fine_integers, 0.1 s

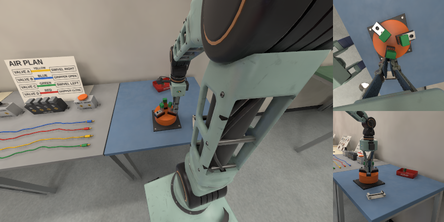R 383 -80 944, 0 0 -100, 97 -24 0, 9. Base. Camera -5 109 1391, 64 -22 -74, -33 -94 0
38302,-8020,94424,-24716,-19392,37,900,0,0,0

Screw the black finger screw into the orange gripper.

38330,-8021,94443,-28497,-13208,35,34,2,0,0
